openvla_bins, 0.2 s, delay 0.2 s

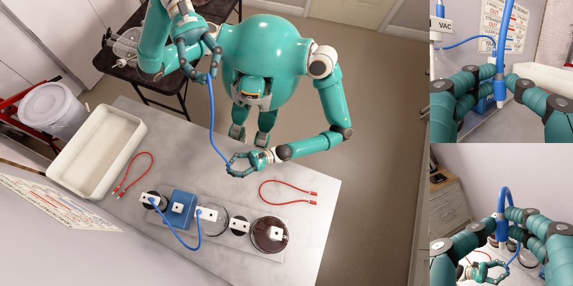R -19 -158 483, 37 93 -6, -93 37 -6, 8, tips 0 -13 145, 12 11 146, -12 13 147. L 63 99 846, -95 24 -18, -29 -89 35, 8, tips 0 12 146, 12 -13 147, -12 -15 147. Base. Camera 1006, -10 -41 -90

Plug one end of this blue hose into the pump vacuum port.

116 141 141 124 131 131 0 128 128 128 128 128 128 128 128 128 130 128 105 127 127 121 0 128 128 128 128 128 128 128 128 128 128 128 128
